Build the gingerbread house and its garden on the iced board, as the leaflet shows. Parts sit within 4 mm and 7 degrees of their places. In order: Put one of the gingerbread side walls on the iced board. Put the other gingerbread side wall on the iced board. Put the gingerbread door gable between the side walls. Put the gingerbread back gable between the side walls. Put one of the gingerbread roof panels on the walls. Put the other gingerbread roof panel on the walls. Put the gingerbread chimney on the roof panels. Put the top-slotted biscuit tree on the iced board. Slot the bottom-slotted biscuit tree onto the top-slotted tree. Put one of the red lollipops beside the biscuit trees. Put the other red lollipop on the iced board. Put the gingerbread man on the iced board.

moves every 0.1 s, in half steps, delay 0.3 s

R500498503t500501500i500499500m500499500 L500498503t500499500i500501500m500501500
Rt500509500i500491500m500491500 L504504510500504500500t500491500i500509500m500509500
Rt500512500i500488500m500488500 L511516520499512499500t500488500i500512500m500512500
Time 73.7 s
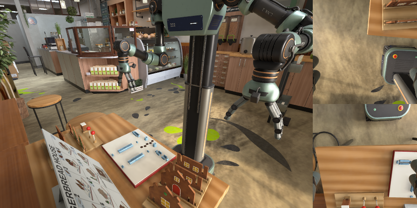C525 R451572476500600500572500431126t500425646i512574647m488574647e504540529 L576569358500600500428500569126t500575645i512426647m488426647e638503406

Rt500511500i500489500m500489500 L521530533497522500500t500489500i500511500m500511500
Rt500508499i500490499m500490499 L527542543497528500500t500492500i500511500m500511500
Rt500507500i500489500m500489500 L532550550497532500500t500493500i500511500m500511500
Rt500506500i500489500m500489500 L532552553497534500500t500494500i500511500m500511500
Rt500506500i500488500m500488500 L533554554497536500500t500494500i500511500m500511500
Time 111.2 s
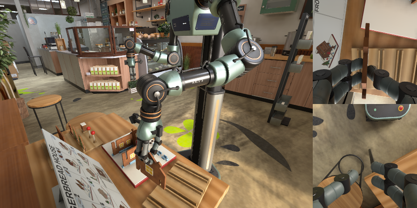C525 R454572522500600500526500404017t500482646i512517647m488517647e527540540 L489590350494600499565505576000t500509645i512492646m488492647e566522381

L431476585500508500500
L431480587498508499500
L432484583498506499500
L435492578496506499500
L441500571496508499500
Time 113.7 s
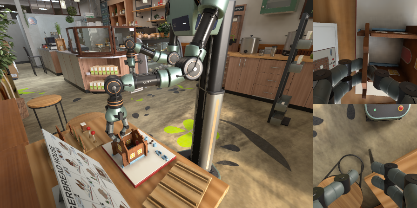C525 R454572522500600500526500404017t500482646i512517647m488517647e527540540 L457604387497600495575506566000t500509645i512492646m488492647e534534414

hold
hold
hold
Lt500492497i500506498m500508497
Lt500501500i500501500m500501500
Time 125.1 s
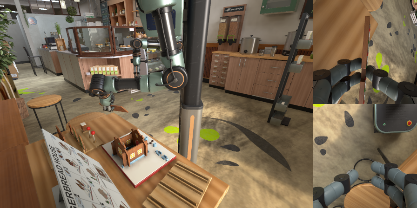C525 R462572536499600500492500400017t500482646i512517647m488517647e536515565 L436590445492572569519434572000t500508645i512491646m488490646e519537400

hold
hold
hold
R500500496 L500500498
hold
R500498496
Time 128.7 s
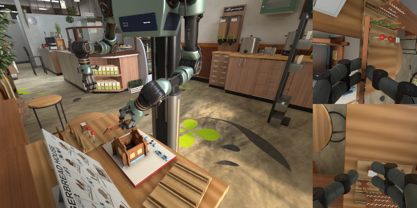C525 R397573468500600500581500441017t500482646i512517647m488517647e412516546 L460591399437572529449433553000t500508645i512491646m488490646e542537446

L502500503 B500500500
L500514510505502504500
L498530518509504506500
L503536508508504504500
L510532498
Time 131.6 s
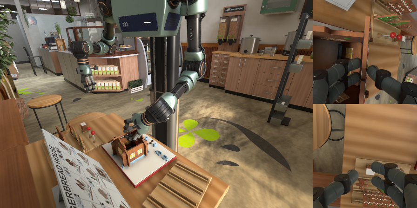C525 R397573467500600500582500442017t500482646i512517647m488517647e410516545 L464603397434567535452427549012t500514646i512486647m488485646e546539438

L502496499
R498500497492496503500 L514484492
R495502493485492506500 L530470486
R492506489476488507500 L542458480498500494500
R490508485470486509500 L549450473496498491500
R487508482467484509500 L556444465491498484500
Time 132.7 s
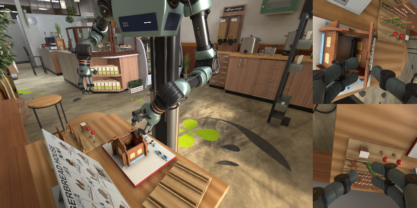C525 R392575461493595469590492458017t500482646i512517647m488517647e391489553 L480587387444578529441438553018t500518646i512483647m488483646e565534429

R477502482468478503500 L563440443487498475500
R477500484468478503500 L561438445489498474500
R474496484468478503500 L561440445489498474500
R472492488467476501500 L563438443487498475500
R468486493468476500500 L561440445487498475500
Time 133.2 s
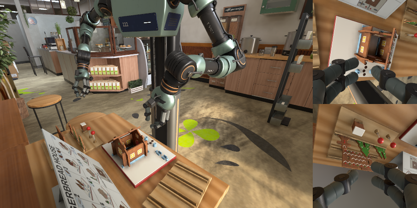C525 R387577455499581441597486479017t500482646i512517647m488517647e380476548 L497571371464592518428461557018t500518646i512483647m488483646e581523408

R464482494471478501500 L561442445487498475500
R461476496471478501500 L560444446487498475500
R458472500471476501500 L555448449488498476500
R457470501470476499500 L544458462492498481500
R453466503470474499500 L533470474494498487500
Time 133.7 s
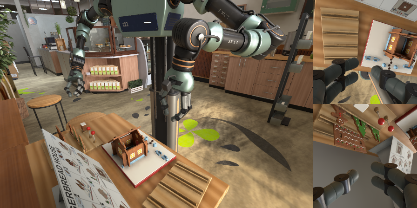C525 R378573451513562422599485504017t500482646i512517647m488517647e379476547 L514555356488599506420486559018t500518646i512483647m488483646e593499387

R455462505473474500500 L516484488
R452458505473474500500 L508494497
R453458503473474500500
R455458502473474500500
R457458501474474498500
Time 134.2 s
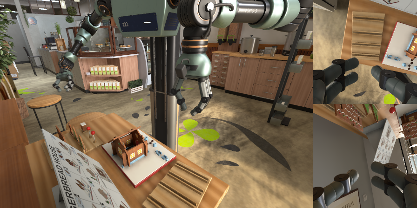C525 R366564452533540414594489531017t500482646i512517647m488517647e384489547 L523547348499600500419500558018t500518646i512483647m488483646e596486380

R458460500477476499500
R468468500482480498500
R478476501486486500500
R491486501493492500500
hold
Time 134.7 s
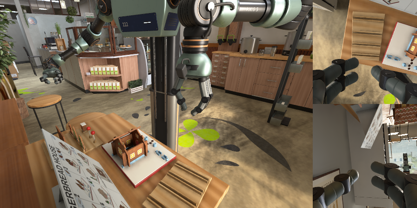C525 R354553452552521417585498553017t500482646i512517647m488517647e384505534 L523547347499600500419500558018t500518646i512483647m488483646e596485380

hold
hold
hold
hold
R501500502 L503500500
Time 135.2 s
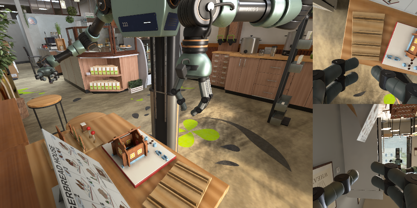C525 R352551452557517419582500557017t500482646i512517647m488517647e383507531 L523547348499600500419500558018t500518646i512483647m488483646e596485380

R501508502e500510500 L503506500e495524503
R503516500e500520500 L502516503e495536503
R503526500e500530500 L502526503500500500500e498538501
R501534502e500538500 L503536500e498542501
R501544502e500546497 L503544500e498554504
R501550502e501550492 L501550502e496564508
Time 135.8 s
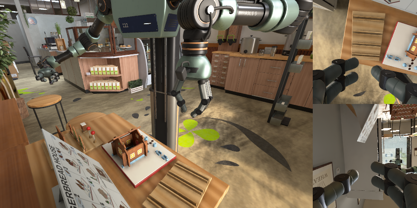C525 R352554452557517419582500557017t500482646i512517647m488517647e383511530 L523550348500600500419500558018t500518646i512483647m488483646e595491381

R501546502e501548494 L501546502e496556505
R501542502e500544497 L501542502e498548501
R501540502e500542500 L501540502e500544500
R503542500e500544500 L502542503e500546500
R503540500e500542500 L503540500e500544500
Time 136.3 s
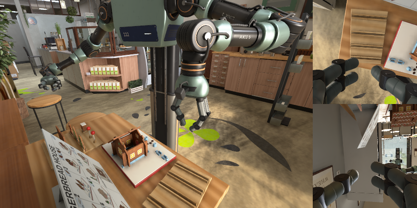C525 R352566452557516419582500557017t500482646i512517647m488517647e383523529 L523562347500600500419500558018t500518646i512483647m488483646e595505382

R501538502e500542500 L503540500e500542500
R501540502e500542500 L501540502e500544500
R501540502e501542502 L502540503e500542500
R501542502e500544500 L501540502e500544500
R501542502e500544500 L503542500e498546501
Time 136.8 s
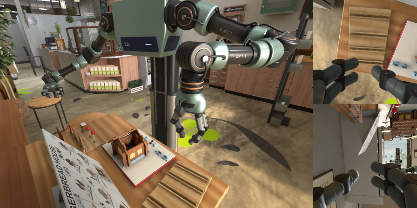C525 R352577452557517419582500557017t500482646i512517647m488517647e383534529 L523574347500600500419500558018t500518646i512483647m488483646e595516382

R503540500e500542500 L503540500e500544500
R503534500e500538503 L501536502e500538500
R501536502e500540500 L502538503e500540500
R501540502e500542497 L502540503e498544501
R501538502e500540500 L503538500e500540500
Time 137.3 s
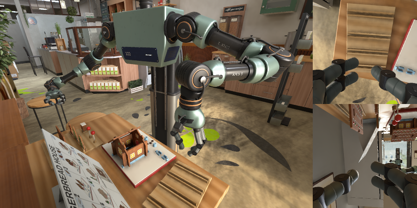C525 R352589452557517419582500557017t500482646i512517647m488517647e384545530 L523585347500600500419500558018t500518646i512483647m488483646e595527382

R501536502e500538503 L503536500e500538497
R501538502e500540503 L501538502e499540498
R501540502e500542500 L501540502e500544500
R501542502e500544497 L503542500e498548501
R503540500e502544499 L503540500e498546501
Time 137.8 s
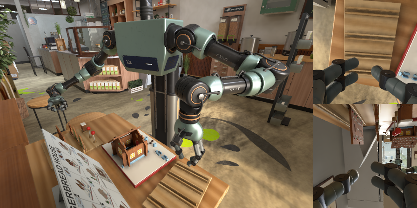C525 R352600452557517419582500557017t500482646i512517647m488517647e383556530 L523596348500600500419500558018t500518646i512483647m488483646e595538381

R503536500e500538503 L501536502e500538497
R501528502e497534507 L501530502e504524492
R501520502e497526507 L501520502e504514492
R501510502e500514503 L503510500e502508496
Le500504500
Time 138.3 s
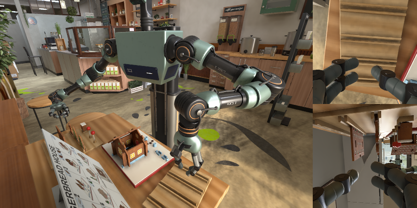C525 R352610452557517419582500557017t500482646i512517647m488517647e383567530 L523607348500600500419500558018t500518646i512483647m488483646e595548381

hold
L502500503
hold
hold
R502500482501496502500
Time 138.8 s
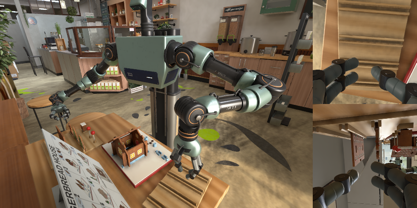C525 R352612452557517419582500557017t500482646i512517647m488517647e383568531 L523609347500600500419500558018t500518646i512483647m488483646e595549380

R504500463504490502500
R504502443505484504500
R504504429508480504500
R506504422508478504500
R509504430508478504500
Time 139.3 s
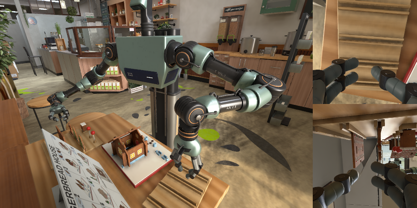C525 R352613447560519423579500562017t500482646i512517647m488517647e382573523 L523609348500600500419500558018t500518646i512483647m488483646e595548380

R515506448505484504500
R520504469502490503500
R515502487
R504500499501500502500
R501500502
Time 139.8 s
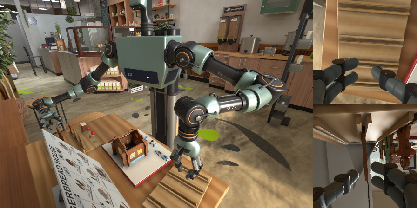C525 R355615429572525435567498574017t500482646i512517647m488517647e380578503 L523609347500600500419500558018t500518646i512483647m488483646e596548380

hold
R502498499
R510500493
R520504486
R523506484
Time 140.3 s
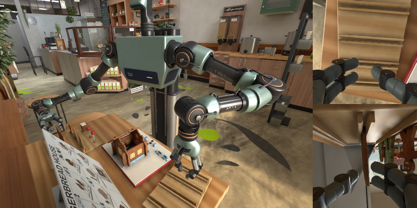C525 R356615428573526436566498575017t500482646i512517647m488517647e381578503 L523609348500600500419500558018t500518646i512483647m488483646e596548380

R520504486
R513500491
hold
hold
hold
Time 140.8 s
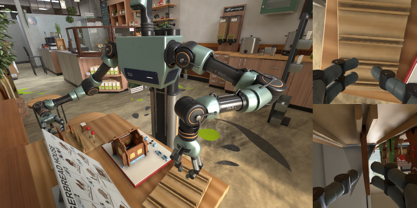C525 R361616425573526436566498575017t500482646i512517647m488517647e383581503 L523609348500600500419500558018t500518646i512483647m488483646e596548380

hold
Rt500505500i500495500m500495500
hold
Rt500505500i500494500m500494500
Rt500505500i500494500m500494500
Rt500505500i500494500m500494500
Rt500505500i500494500m500494500
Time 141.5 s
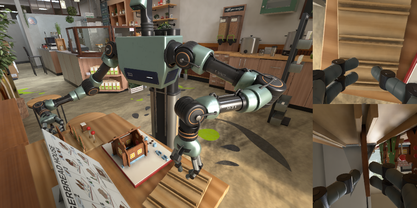C525 R361616425573526436566498575009t500487646i512512647m488512647e383581503 L523609348500600500419500558018t500518646i512483647m488483646e596548380

Rt500504498i500496498m500497498
Rt500512494i500490495m500491495
Rt500519489i500485492m500486492
Rt500521488i500483491m500485492
R501496502i500483492m500485493
R501480502t500520489
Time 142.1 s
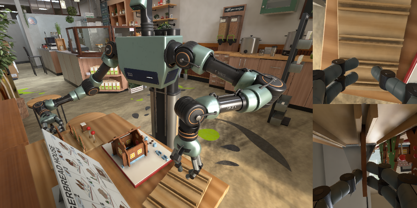C525 R361616425573526436566498575001t500490645i512509647m488508646e383581503 L523609348500600500419500558018t500518646i512483647m488483646e596548380

R501464502
R501462504497502495500
R501468504494504487500
R501472502490508482500
R501476502489508481500
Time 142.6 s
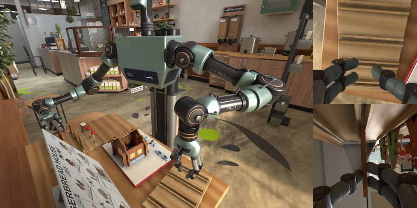C525 R361611425573524436567498574000t500491645i512508647m488508646e383580506 L523609348500600500419500558018t500518646i512483647m488483646e596548380

R501480502490508482500
R501482502492506486500
R501488502494504492500
hold
hold
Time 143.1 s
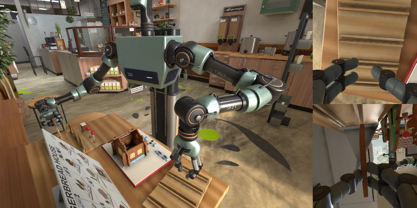C525 R361605425571508430571493570000t500491645i512508646m488508646e384580508 L523609348500600500419500558018t500518646i512483647m488483646e596548380

hold
R502492503 L503492500
R502482503e499486498 L503484500e498490501
R501472502e499474496 L501474502e498486504
R501464502e500464493 L502464503e498474504
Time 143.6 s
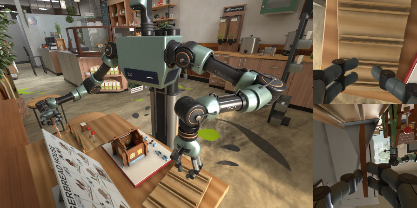C525 R361604425570507429571493570000t500491645i512508646m488508646e384580509 L523609347500600500419500558018t500518646i512483647m488483646e596547380

R501456502e500458497 L504456502e500458500
R501446502e498452501 L504446502e502444496
R501442502e498452504 L502442503e503436493
R501446502e498454501 L501446502e501442494
R501452502e499456498 L501452502e499454498
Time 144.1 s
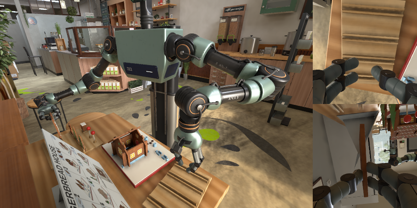C525 R360594425570507429571493570000t500491645i512508646m488508646e384570509 L523598347500600500419500558018t500518646i512483647m488483646e596537380

R501454502e500458497 L501456502e498460501
R503456500e500460497 L502456503e500460500
R503454500e499458498 L504454502e500456500
R501454502e499458498 L504454502e500458500
R501456502e499458496 L501458502e498464501
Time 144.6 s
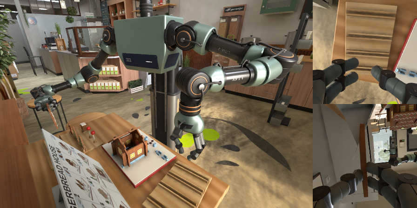C525 R360581425570507429571493570000t500491645i512508646m488508646e383558509 L523585348500600500419500558018t500518646i512483647m488483646e596523379

R501456502e500458497 L501456502e498464501
R501456502e500458497 L503456500e498462501
R501456502e500458497 L504456502e500460500
R502456503e500458497 L502458503e498462501
R502456503e500458497 L502456503e498460501
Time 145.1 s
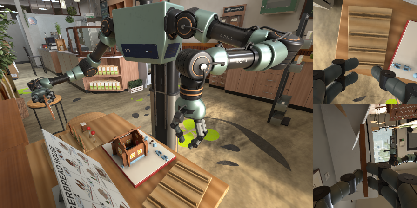C525 R360569425570507429571493570000t500491645i512508646m488508646e383546509 L523574347500600500419500558018t500518646i512483647m488483646e596512379

R501452502e499456498 L502452503e500456500
R501454502e498458497 L504454502e500458500
R501454502e499458496 L503456500e498462501
R501458502e499458496 L503458500e498468504
R501464502e501460492 L502464503e496480508
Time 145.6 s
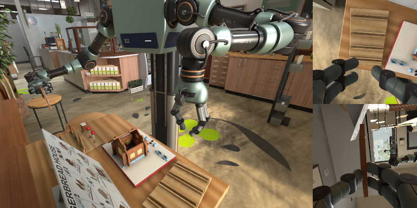C525 R360557425570507429571493570000t500491645i512508646m488508646e383534510 L523562348500600500419500558018t500518646i512483647m488483646e596500379

R501474502e501468492 L502474503e496490508
R504484502e501484494 L502484503e498496504
hold
R501496502
hold
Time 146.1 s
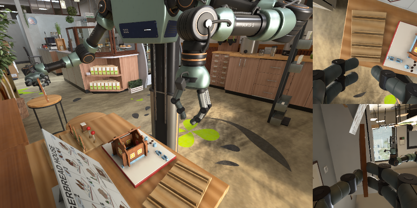C525 R361550425570507429571493570000t500491645i512508647m488508646e384525508 L523554348500600500419500558018t500518646i512483647m488483646e595494381

hold
hold
B499501502
B495504509
B490509519
B484513529
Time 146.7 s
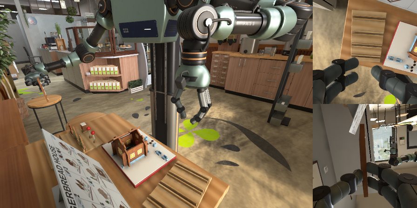C525 R360550425570507429571493570000t500491645i512508646m488508646e384525508 L523554348500600500419500558018t500518646i512483647m488483646e596493380

B477518539
B471522549
B467525557
B463528565
L504498503 B459531571
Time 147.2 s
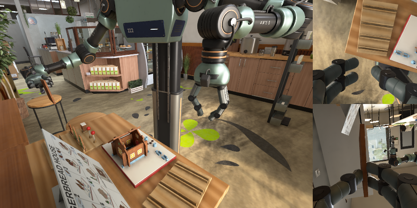C525 R375550414577507437564493577000t500491645i512508646m488508646e392525499 L545554354500600500413500549018t500518646i512483647m488483646e618492397

B456533576
R504496505 B455533578
B454534580
B453534581
B453534581
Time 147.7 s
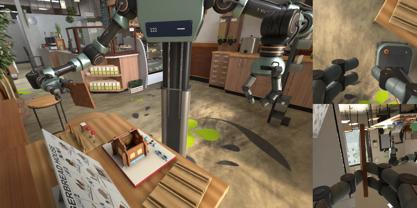C525 R420550395591507458542493590000t500491645i512508646m488508646e415525481 L599554380500600500403500526018t500518646i512483647m488483646e660493442

B456532576
B459531572
B461529568
B465526561
B469523554
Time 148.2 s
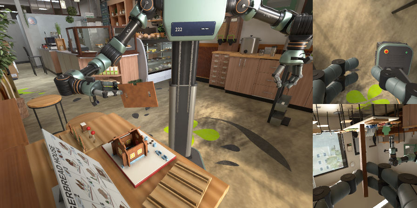C525 R474549389599507487514493599000t500491645i512508646m488508646e444525469 L650554426499600500400499497018t500518646i512483647m488483646e689493502

B475520545
B481515534
B487511524
B492506514
hold
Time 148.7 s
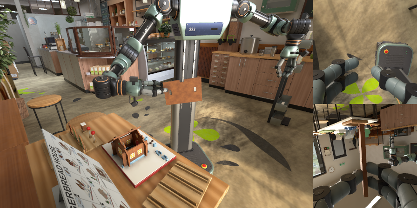C525 R512549394600507507494493600000t500491645i512508646m488508646e464525465 L676554467499600500403499476018t500518646i512483647m488483646e699493545

hold
hold
hold
hold
hold
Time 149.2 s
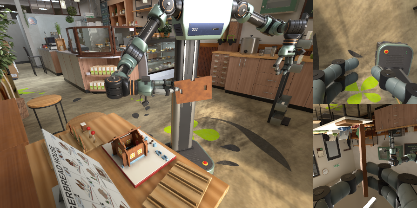C525 R517550395599507510490493599000t500491645i512508646m488508646e467525465 L679554473500600500404500473018t500518646i512483647m488483646e699493550

hold
hold
hold
R495506503501508496500
R491512504504516493500
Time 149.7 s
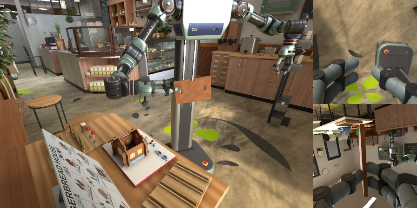C525 R517549395599507510490493599000t500491645i512508646m488508646e466525466 L679554473500600500404500473018t500518646i512483647m488483646e699493550

R486518506507526490500
R484522506508532488500
R481526507508534486500
R482528505508536486500
R482530503508536486500
